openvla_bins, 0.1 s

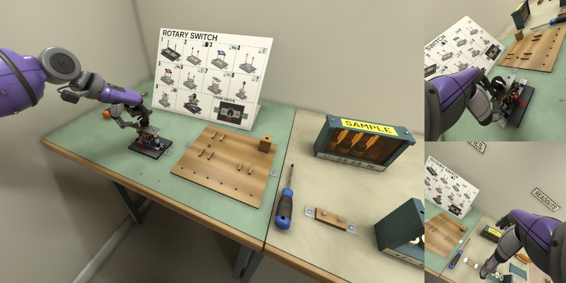R 189 -137 106, 0 74 67, 42 -61 67, 96, tips 15 -12 123, 21 106 124, 4 106 125, -13 107 122. L -227 -50 547, 4 73 68, -85 39 -37, 7, tips 18 -31 106, 18 -62 108, 7 -44 67, -10 -41 59. Base. Head 25 42. Camera 394, 0 -74 -67

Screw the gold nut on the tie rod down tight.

128 128 128 128 128 128 255 128 128 128 128 128 128 128 128 128 128 128 128 128 128 128 128 128 128 21 127 128 128 128 128 128 128 127 130 128 128 129 128 128 128 128 128
